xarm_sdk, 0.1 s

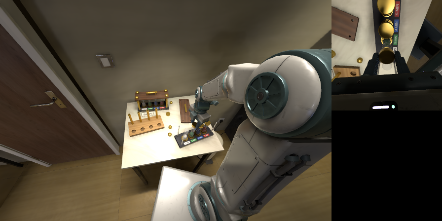R 404 81 160, 0 0 -100, -78 -63 0, 35. Base. Head 13 48. Camera 0 167 693, 65 15 -74, 22 -98 0
arm.set_servo_cartesian([404.1, 80.9, 160.5, 179.8, 0.0, -50.9])
arm.set_gripper_position(270)
base.move(0.0, 0.0, 0.0)
head.move(12.6, 47.9)

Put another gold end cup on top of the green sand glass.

arm.set_servo_cartesian([404.7, 80.4, 158.0, 179.7, 0.1, -51.0])
arm.set_gripper_position(243)
base.move(0.2, 0.0, 0.0)
